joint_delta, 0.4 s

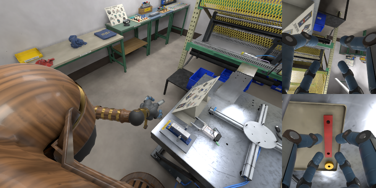R joints 86 68 -105 84 69 -74 -35, 547 -653 65, 0 1 -100, 77 63 0, 46, tips 0 -33 179, 33 0 178, 0 33 179, -33 0 179. L joints 87 58 -131 141 -12 -73 41, 562 236 229, 82 0 -58, -49 52 -70, 72, tips 0 46 179, 46 0 179, 0 -45 178, -45 0 179. Torso joints 481. Base. Camera 98 43 922, 53 38 -76, 57 -82 0

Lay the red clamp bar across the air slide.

R489479483460487533482499t500500500i500500500m500500500r500500500 L500500500500500500500501t500500500i500501500m500500500r499499499 B500500500
